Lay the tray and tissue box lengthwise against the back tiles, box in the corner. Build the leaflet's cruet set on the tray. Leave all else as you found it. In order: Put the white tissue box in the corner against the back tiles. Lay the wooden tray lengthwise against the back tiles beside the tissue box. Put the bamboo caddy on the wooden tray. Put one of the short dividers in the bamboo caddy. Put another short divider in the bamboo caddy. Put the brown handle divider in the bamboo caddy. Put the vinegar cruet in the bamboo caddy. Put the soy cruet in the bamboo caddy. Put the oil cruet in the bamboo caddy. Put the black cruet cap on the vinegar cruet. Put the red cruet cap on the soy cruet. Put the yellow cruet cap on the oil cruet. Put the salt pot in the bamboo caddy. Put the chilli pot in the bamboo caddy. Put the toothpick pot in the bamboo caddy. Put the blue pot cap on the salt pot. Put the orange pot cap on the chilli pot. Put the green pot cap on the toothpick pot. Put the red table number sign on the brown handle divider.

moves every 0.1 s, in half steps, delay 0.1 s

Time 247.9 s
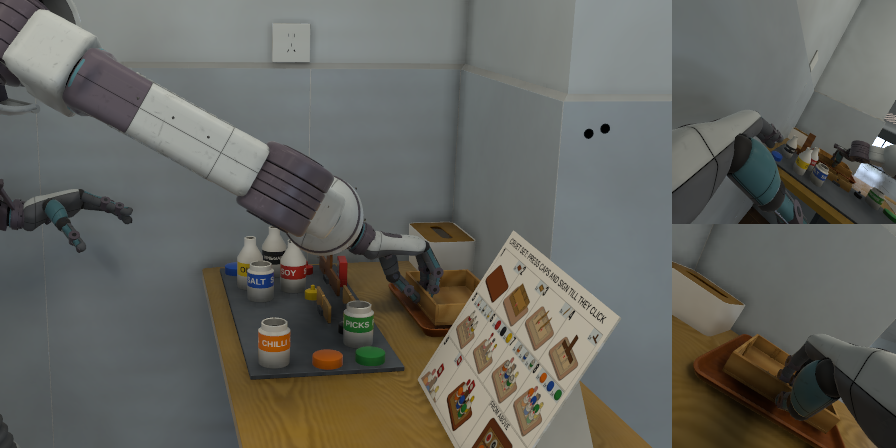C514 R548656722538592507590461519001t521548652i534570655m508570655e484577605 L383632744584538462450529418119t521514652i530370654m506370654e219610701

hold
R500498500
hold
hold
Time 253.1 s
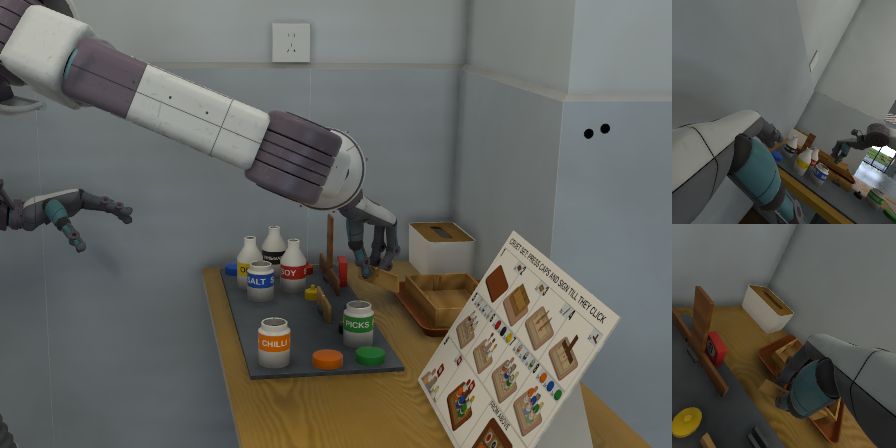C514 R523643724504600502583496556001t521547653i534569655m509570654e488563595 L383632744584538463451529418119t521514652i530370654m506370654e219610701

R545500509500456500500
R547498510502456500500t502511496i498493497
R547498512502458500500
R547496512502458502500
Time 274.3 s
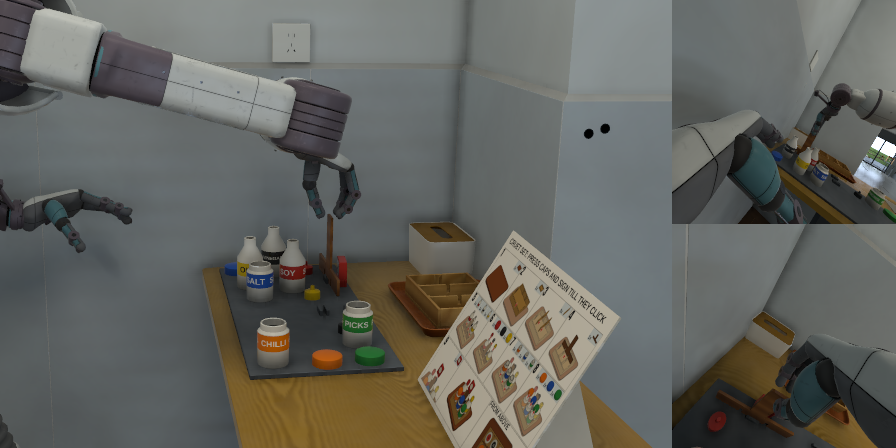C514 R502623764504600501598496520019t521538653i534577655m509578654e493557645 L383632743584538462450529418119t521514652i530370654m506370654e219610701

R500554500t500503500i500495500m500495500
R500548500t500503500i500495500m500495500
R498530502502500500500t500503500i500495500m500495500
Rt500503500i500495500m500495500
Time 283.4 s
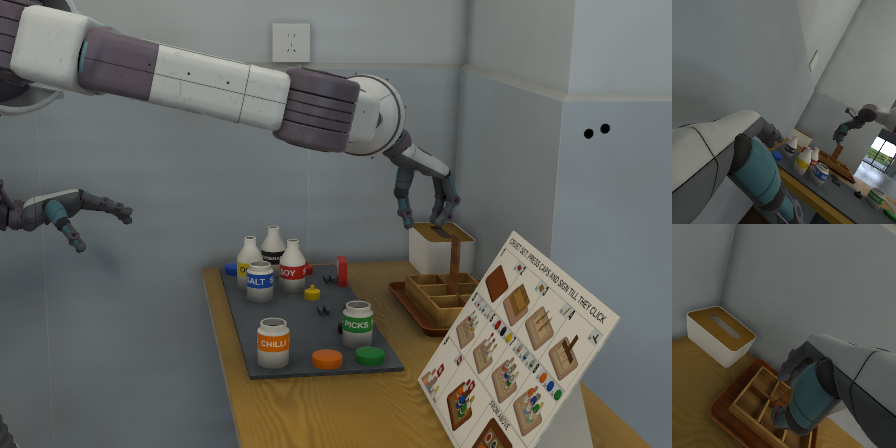C514 R547619736504600502593496537042t521527653i534589654m509589654e495549612 L383632744584538462451529418119t521514652i530370654m506370654e219610701

R394508554500472502500e501510518
R394506552500472500500e501508520
R396504554500472500500e500508524
R396508554500472502500e501510531
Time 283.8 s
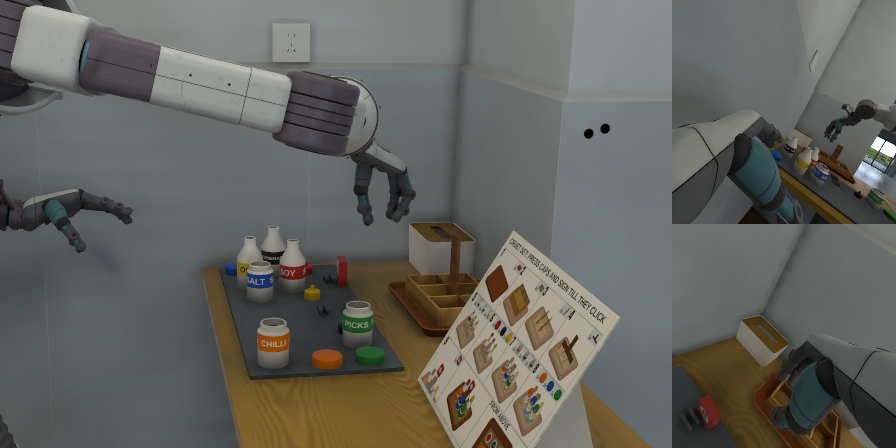C514 R526620746504600503584495554042t521527653i534589654m509589654e495550615 L383631744584538463451529418119t521514652i530370654m506370654e219610701

R396508554500474502500e500512535
R396506552500474500500e500510536
R394506554500472500500e499512540
R396508552500472500500e499512544
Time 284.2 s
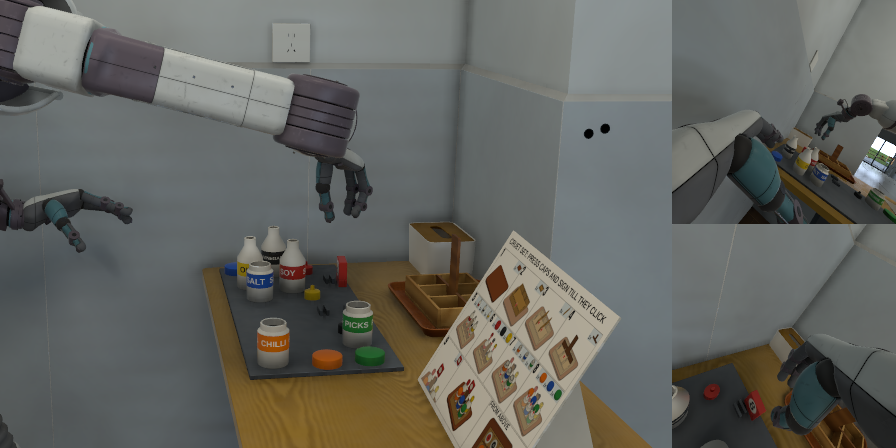C514 R505621757503600503572495569042t521527653i534589654m509589654e495552622 L383632744584538463451529418119t521514652i530370654m506370654e219610701

R394508554500472500500e496512548
R398506552500472500500e496512550
R402506551500472500500e496512550
R414512543500474502500e495512546
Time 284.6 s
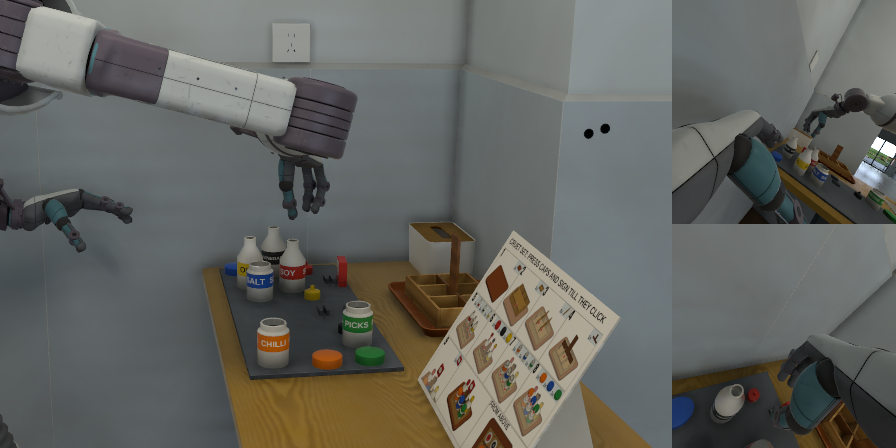C514 R486622766503600504560495580042t521527653i534589654m509589654e494555632 L383631744584538463451529418119t521514652i530370654m506370654e219610701

R440520531502484500500e493514533
R467532517
R485532506500498502500
R498512502
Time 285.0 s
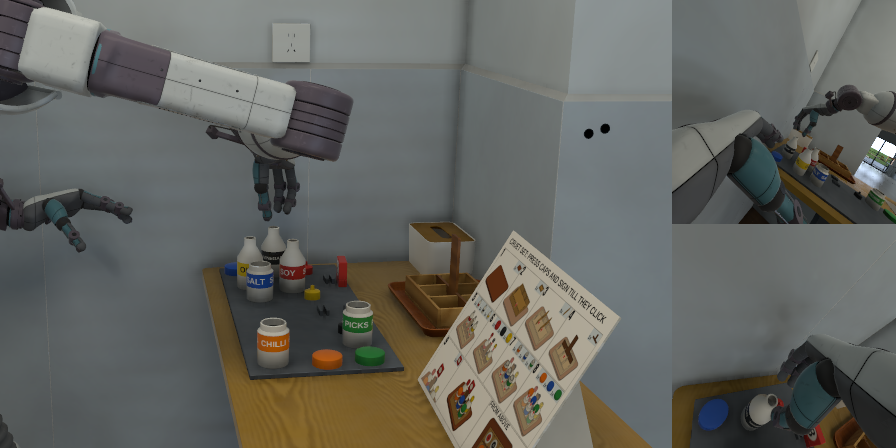C514 R471627774503600504547495588042t521527653i534589654m509589654e493558639 L383632744584538462451529418119t521514652i530370654m506370654e219610701

R502500500
hold
hold
hold
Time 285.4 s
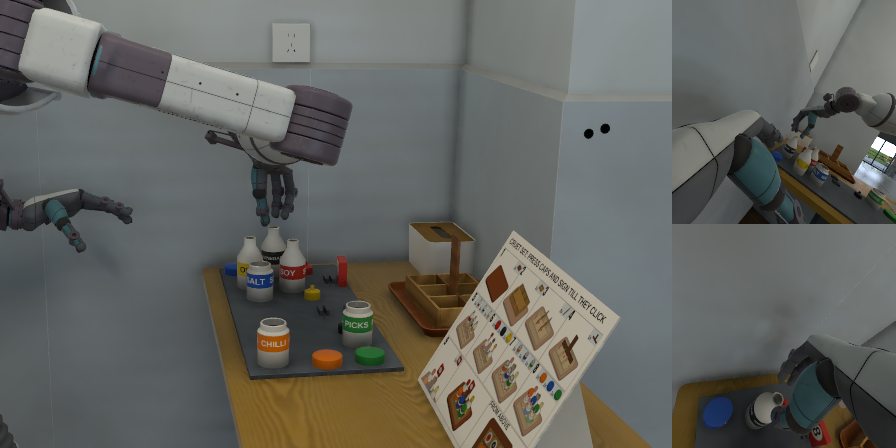C514 R470629774502600504547496588042t521527653i534589654m509589654e493559639 L383632744584538462451529418119t521514652i530370654m506370654e219610701

R500516500t501502500i500499500m500499500
R502534500502502500500t501506500i500496500m500496500
R500546500
R500538502i500496500m500496500
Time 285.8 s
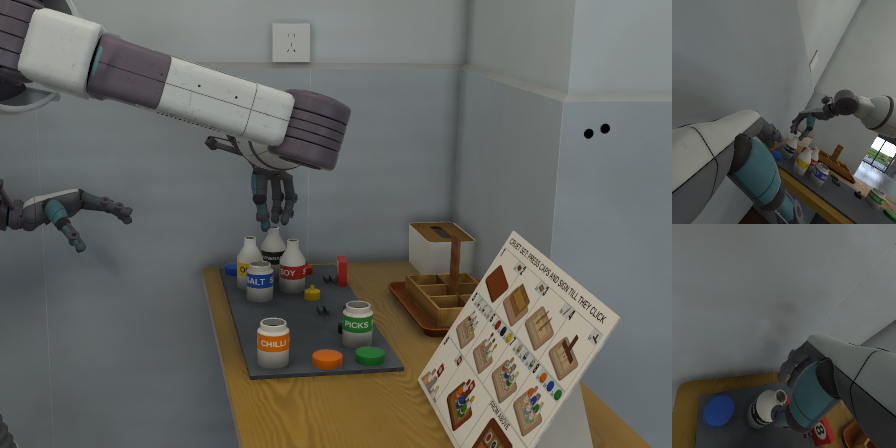C514 R470633774502600504548495588037t522530653i534587654m509587654e492561639 L383632744584538462450529418119t521514652i530370654m506370654e219610701

R500522502502500500500t500504500i500496500m500496500
R500510500i500496500m500496500
Rt499503500i500496500m500496500
R500500500t499503500i500496500m500496500
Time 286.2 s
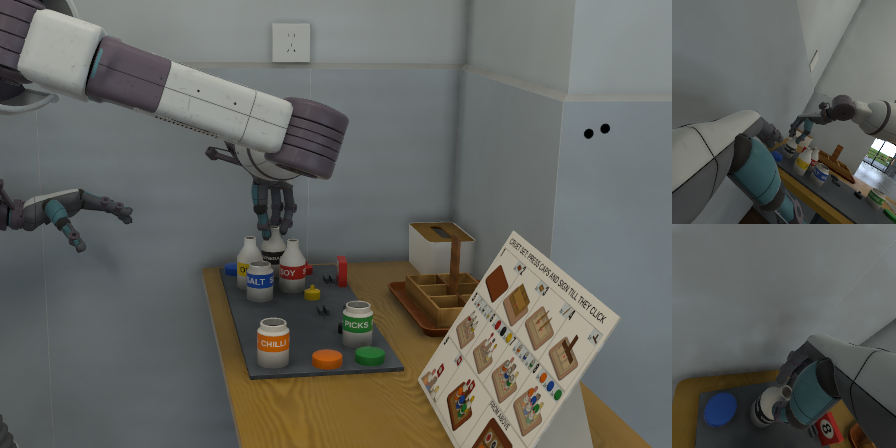C514 R470637774502600505548494588027t522534653i534582654m509582654e491564639 L383632744584538462451529418119t521514652i530370654m506370654e219610701

Rt500504500i500496500m500496500
Rt500504500i500495500m500496500
Rt500504500i500495500m500496500
Rt500499500i500495500m500496500
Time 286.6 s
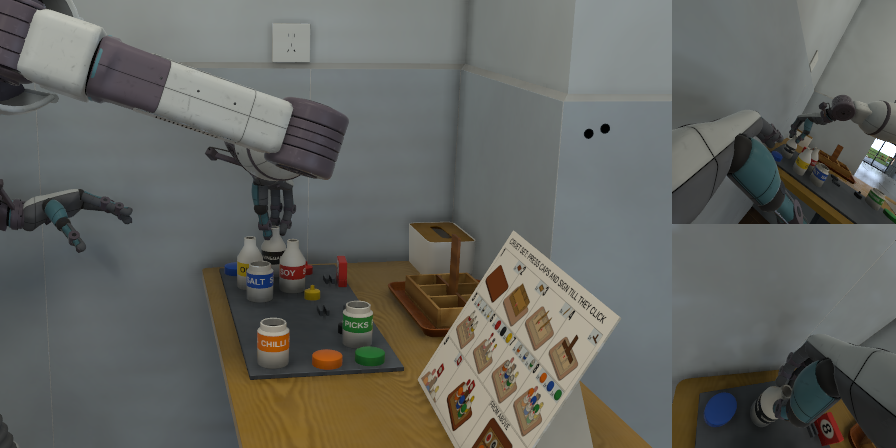C514 R470637774502600505548494588019t521538653i534577655m509578654e491564639 L383632744584538462451529418119t521514652i530370654m506370654e219610701

Ri500495500m500501500
Rt500504499i500499500m500499500
R500500500t501514496i499497498m499496498
R500498500t502518495i499495497m499493497
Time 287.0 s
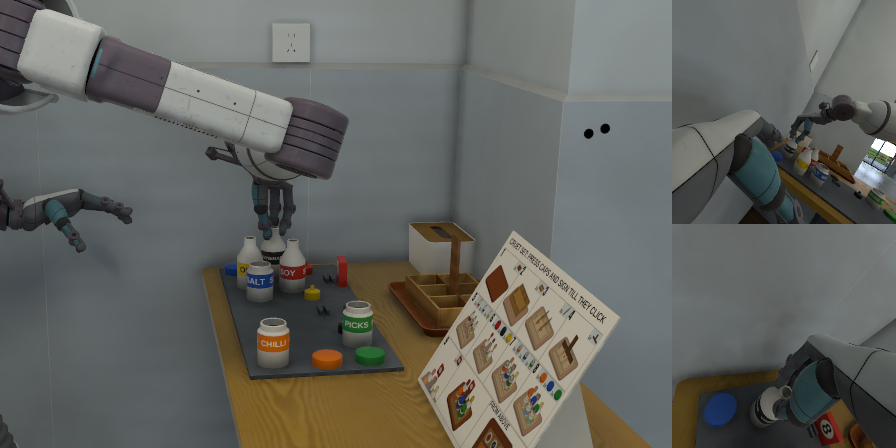C514 R470637774502600505548494588018t521537653i534574655m509577654e491564639 L383632744584538462451529418119t521514652i530370654m506370654e219610701

R500496500t501513497i499495498m499494498
R500490500t501513496i499494498m500493497
R502470500e508480499
R507446497e511468496
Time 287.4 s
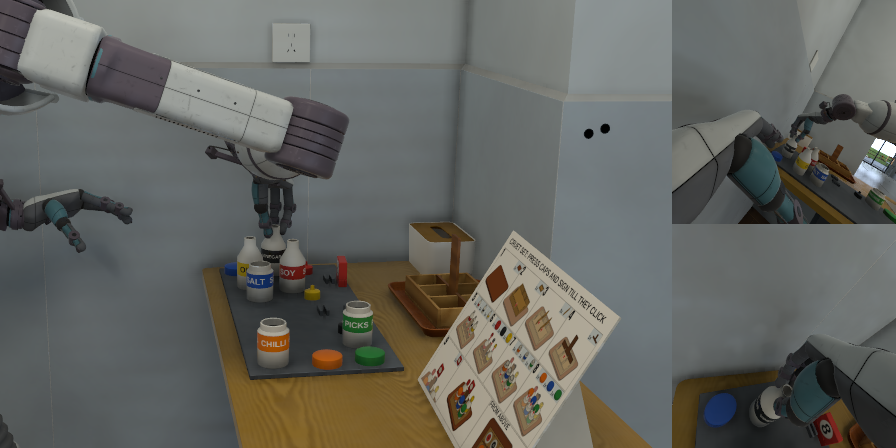C514 R470636774502600505548494588015t522540653i534574654m509577654e491564639 L383632744584538462450529418119t521514652i530370654m506370654e219610701

R526424492t501514496m500492497e515454484
R547418483t501516496i498493498m499491497e515450470
R577438474500494500500t501518495i498492498m499490496e515452456
R597464467500488500500t501519494i498491497m499489495e513460445
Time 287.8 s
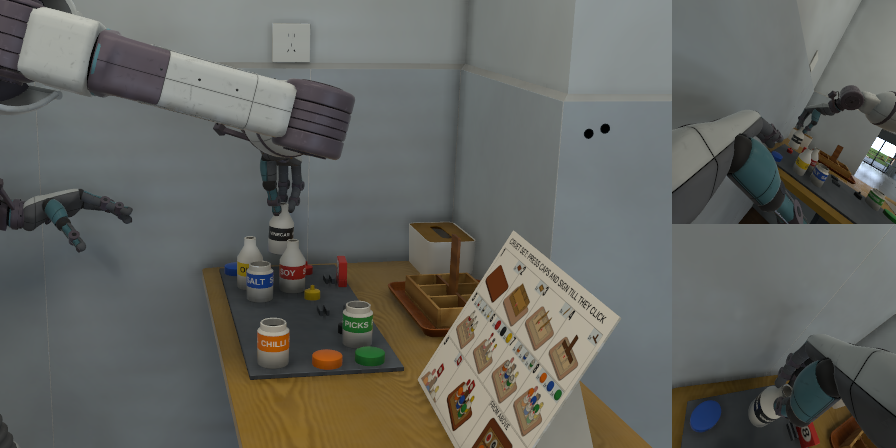C514 R475623773502600506548494588015t522541652i534574654m509577654e494556636 L383631744584538462451529418119t521514652i530370654m506370654e219610701

R611488464500486500500t501518494e509468445
R611496464500488500500e504474450
R611502464500488500500e503478458
R609502465500488500500e502482466
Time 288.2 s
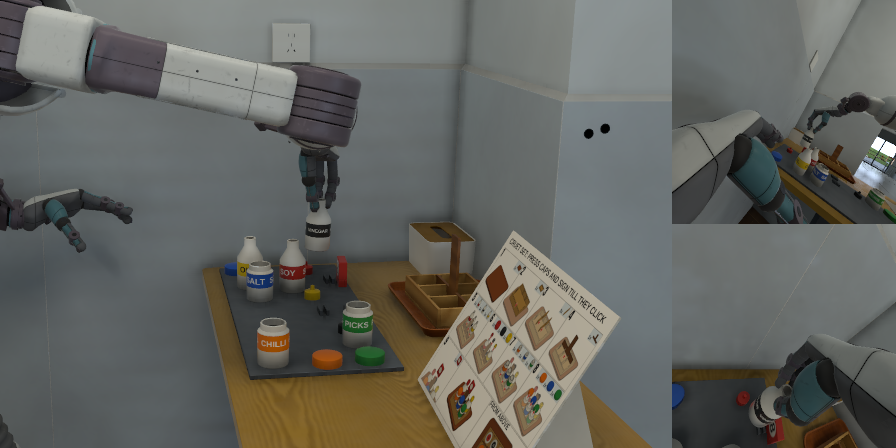C514 R495619766502600506540494591014t522541653i533574654m509577654e496549626 L383632744584538463451529418119t521514652i530370654m506370654e219610701

R611504464500488500500e503484472
R611500464500490500500
R611502464500490500500
R609502463500490500500
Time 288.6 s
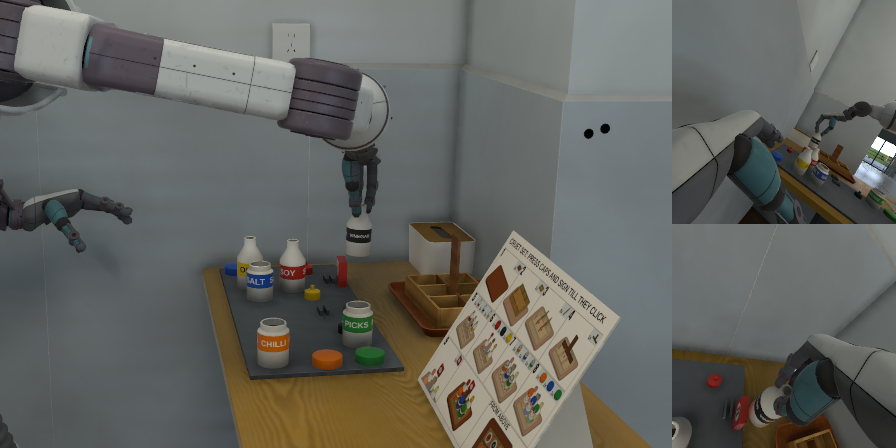C514 R517619759502600505533494594014t522541653i533574654m509577654e496546620 L383632744584538462450529418119t521514652i530370654m506370654e219610701

R611502464500490500500
R611502464500490500500e499504508
R611502466500488498500e499508516
R611500466500488498500e498512524
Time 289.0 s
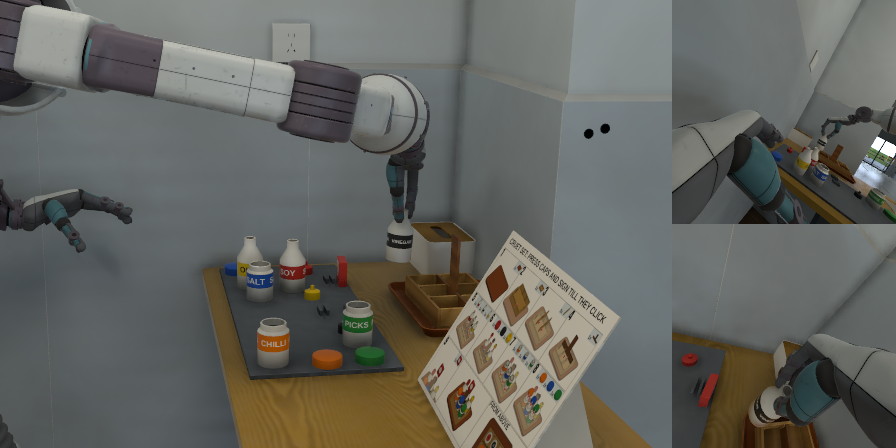C514 R542620752500600506525495597014t522541653i533574654m509577654e496546619 L383632744584538463451529418119t521514652i530370654m506370654e219610701

R607506465498488498500e498520534
R603502466500490498500e499518542
R590500472500492498500e499514544
R568502479500494498500t500518494e499510542
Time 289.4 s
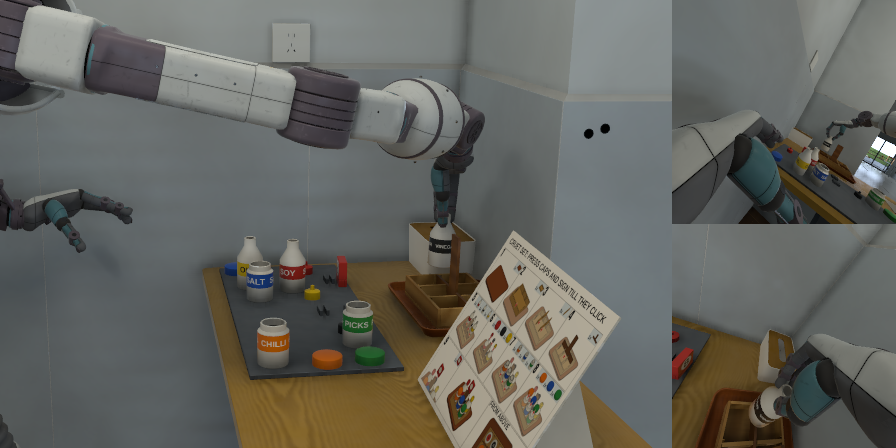C514 R564621745500600506517494598014t522541653i533574654m509577654e496550626 L383632744584538463451529418119t521514652i530370654m506370654e219610701

R536510488e501508529
R513514494498498498500
R500516500
R500510502
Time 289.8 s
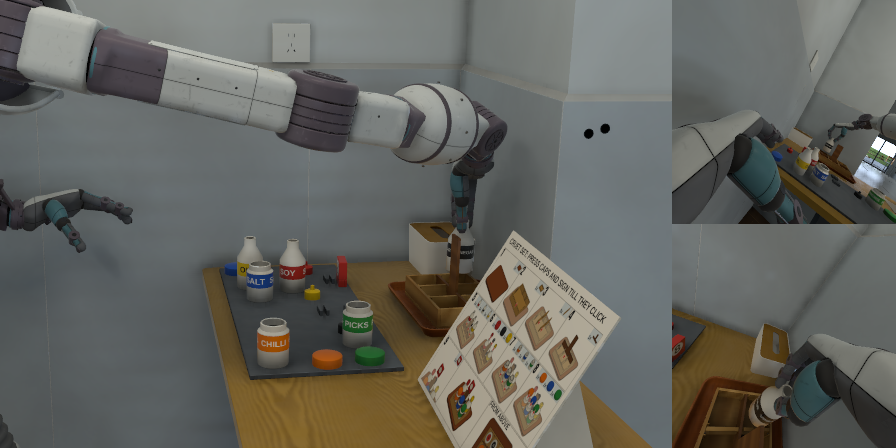C514 R571623743501600506515494599014t521541653i533574654m509577654e495552632 L383632744584538462450529418119t521514652i530370654m506370654e219610701

hold
R500502500
hold
hold
R506506479
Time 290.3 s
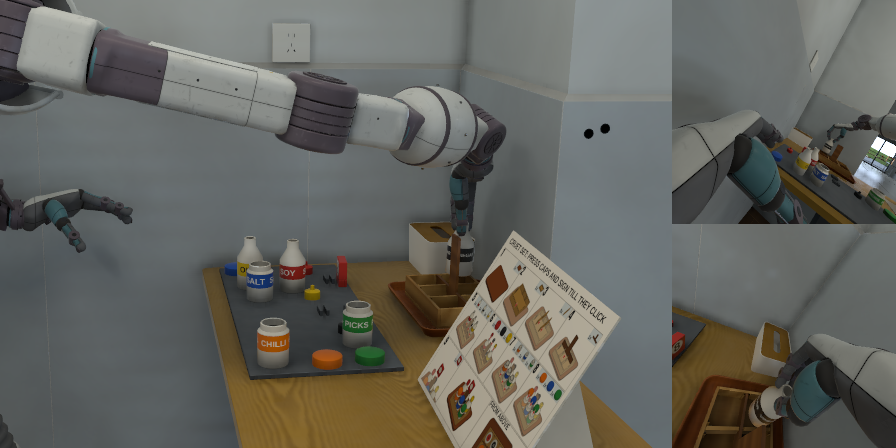C514 R571624743501600505515494599014t521541653i533574654m509577654e495552632 L383632744584538462451529418119t521514652i530370654m506370654e219610701

R511512459
R515514444
R513508447
R513506447500500502500
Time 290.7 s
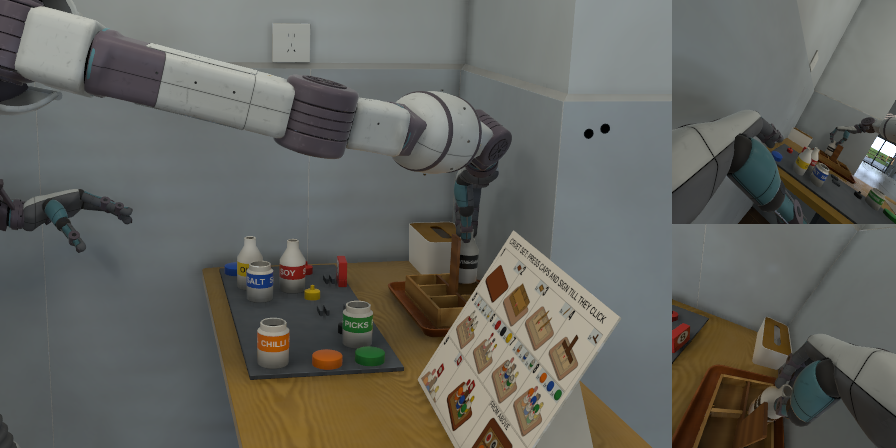C514 R573626735501600505515494599014t521541653i533574654m509577654e495553628 L383632744584538462450529418119t521514652i530370654m506370654e219610701

R509510455
R505532470
R500554488e495520503
R498554500e496520512
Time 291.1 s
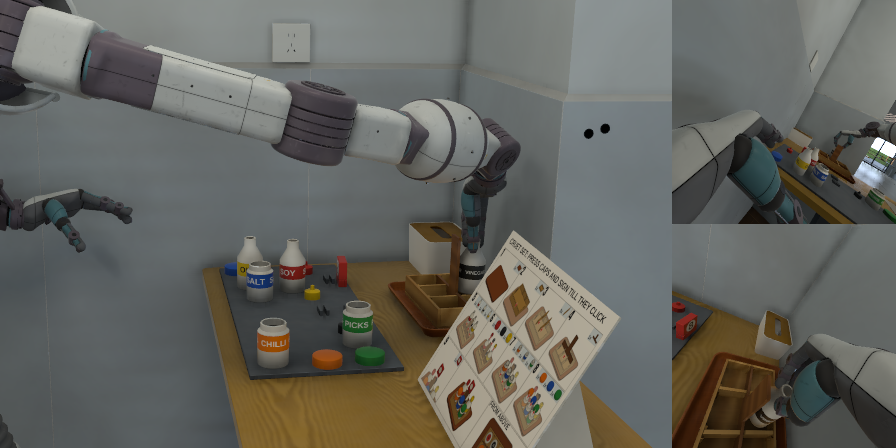C514 R575630727501600505515495599014t521541653i533574654m509577654e494555622 L383632743584538462450529418119t521514652i530370654m506370654e219610701

R502538500e496514510
R500516500e497508506
Re498502502
hold
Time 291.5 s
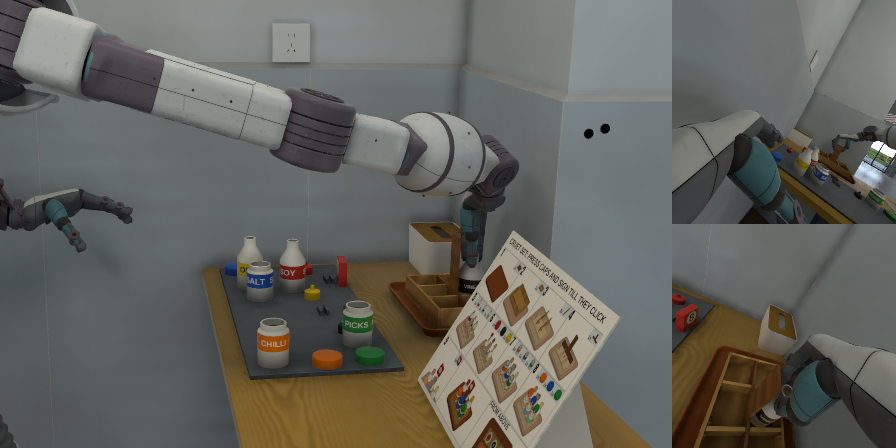C514 R575636727501600506515494599014t521541653i533573654m509577654e494558624 L383631744584538462451529418119t521514652i530370654m506370654e219610701

hold
hold
Rt500509498i499496499m500494498
R500502500t500501500i500500501m500500501
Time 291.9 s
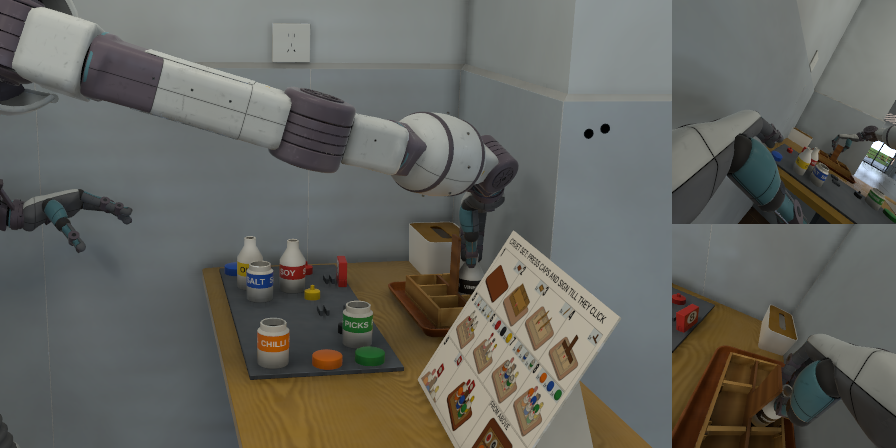C514 R575637727501600506515494599014t521540653i533573654m509577654e494558624 L383632743584538462451529418119t521514652i530370654m506370654e219610701

Rt500499500i500501500m500501500
R502496500m500501500
R502474500t500500499i500501499m500501499
R502446500t500499500i500502500m500502500
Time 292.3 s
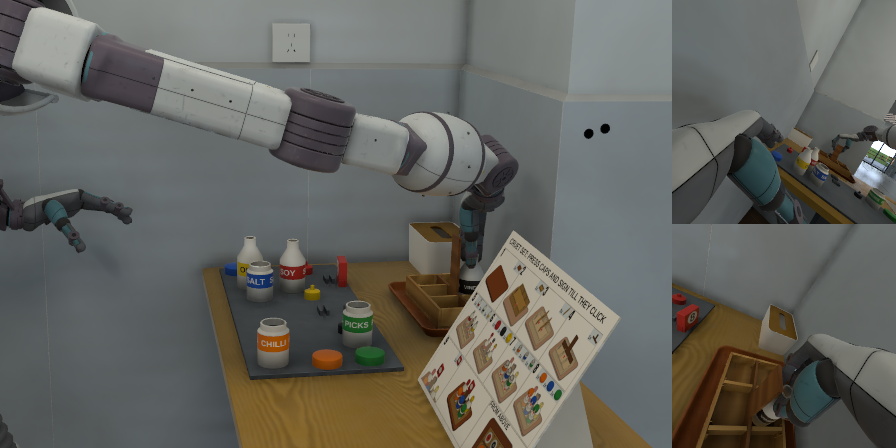C514 R575636727501600505515495599018t521538653i534575654m509578654e494558624 L383632744584538462450529418119t521514652i530370654m506370654e219610701

R500410500t500496500i500506500m500505500
R494394499t500491500i500511500m500509500e511448471
R473394506t500489500i500512500m500510500e509446459
R447414512m500506500e504454450
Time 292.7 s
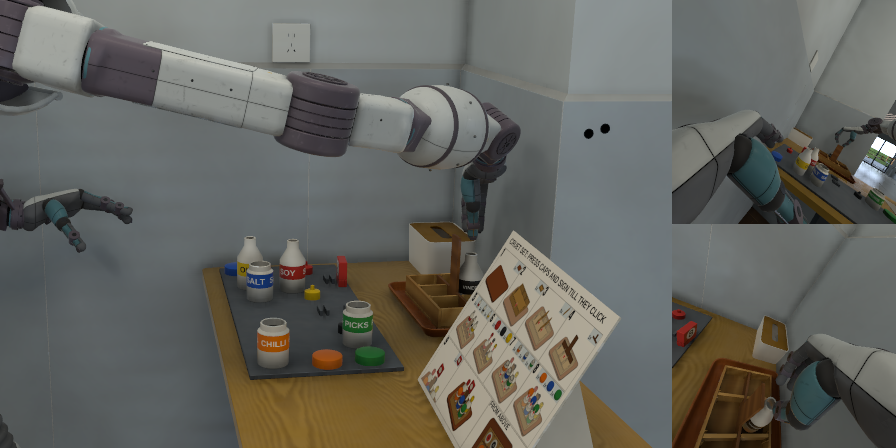C514 R574621727501600505515495599026t521535653i534580654m509583654e495551620 L383632744584538462451529418119t521514652i530370654m506370654e219610701

R416458519e497474445
R397494524e495486446
R384524526e493496454
R384528528
